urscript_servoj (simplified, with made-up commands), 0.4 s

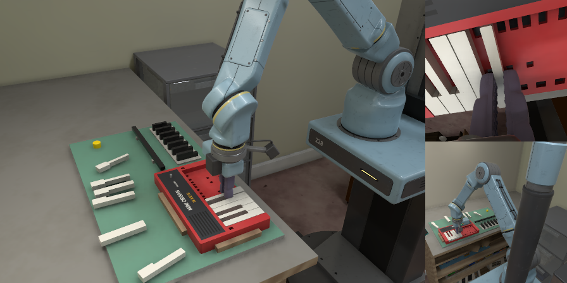R joints 1 43 16 107 -30 39 17, 552 88 46, 0 -1 -100, 2 -100 1, 7. Torso joints 524. Base. Camera 855 626 514, -39 -78 -49, -90 44 0
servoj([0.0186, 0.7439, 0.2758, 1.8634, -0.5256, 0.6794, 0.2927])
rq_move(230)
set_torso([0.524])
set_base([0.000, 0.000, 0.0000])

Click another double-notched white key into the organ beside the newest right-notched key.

rq_move(177)
